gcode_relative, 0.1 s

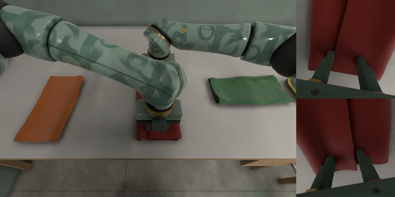R 585 -33 828, 19 0 -98, 0 100 0, 40. L 376 -27 828, 0 0 -100, 0 -100 0, 41. Base. Head 0 54. Camera 202 0 1225, 58 0 -81, 0 -100 0

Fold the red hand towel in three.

T1 G91 G1 X0.0 Y0.3 Z-1.2
